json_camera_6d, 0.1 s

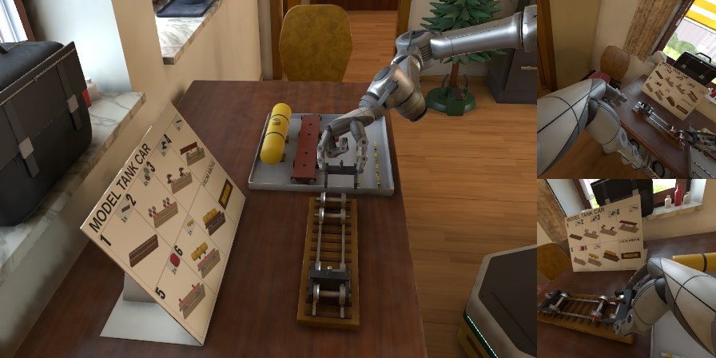R 164 -30 1056, -8 98 -20, -98 -4 19, 45, tips 12 9 134, 16 91 136, 7 49 68, -11 47 60. L 454 33 634, -45 9 89, 75 -50 43, 104, tips 9 10 133, 25 -112 135, 6 -113 135, -11 -113 131. Base. Camera 707, -5 -81 -58
{"right": {"position": [0.164, -0.030, 1.056], "rotation": [-0.173, -0.214, -0.961, -0.982, -0.040, 0.185], "gripper": 0.045, "thumb": [0.012, 0.009, 0.134], "index": [0.016, 0.091, 0.136], "middle": [0.007, 0.049, 0.068], "ring": [-0.011, 0.047, 0.060]}, "left": {"position": [0.454, 0.033, 0.634], "rotation": [-0.483, -0.862, -0.153, 0.754, -0.499, 0.428], "gripper": 0.104, "thumb": [0.009, 0.010, 0.133], "index": [0.025, -0.112, 0.135], "middle": [0.006, -0.113, 0.135], "ring": [-0.011, -0.113, 0.131]}, "base": [0.000, 0.000, 0.000]}

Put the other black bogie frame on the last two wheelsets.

{"right": {"position": [0.148, -0.005, 1.022], "rotation": [-0.174, -0.218, -0.960, -0.981, -0.048, 0.188], "gripper": 0.029, "thumb": [0.012, 0.031, 0.132], "index": [0.018, 0.069, 0.133], "middle": [0.007, 0.048, 0.068], "ring": [-0.011, 0.046, 0.060]}, "left": {"position": [0.454, 0.033, 0.634], "rotation": [-0.482, -0.862, -0.153, 0.754, -0.498, 0.428], "gripper": 0.104, "thumb": [0.009, 0.010, 0.133], "index": [0.025, -0.112, 0.135], "middle": [0.006, -0.113, 0.135], "ring": [-0.011, -0.113, 0.131]}, "base": [0.000, 0.000, 0.000]}
